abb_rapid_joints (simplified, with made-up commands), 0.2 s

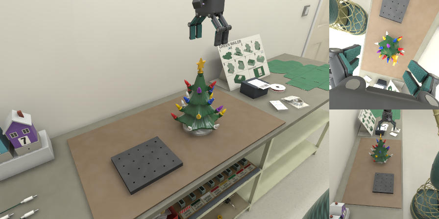R joints 153 22 49 88 -34 -89 -51, 677 -72 1289, -1 0 -100, 100 9 -1, 112. Torso joints 523. Base. Camera 126 377 1466, 76 -37 -54, -47 -88 -5
MoveAbsJ [152.8,21.6,49.3,87.9,-33.9,-89.2,-51.3], v10, fine, tool0;
g_MoveTo 112.0;
Set_torso [523.1];
Set_base [0.0,0.0,0.0];

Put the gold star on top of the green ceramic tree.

Stop;
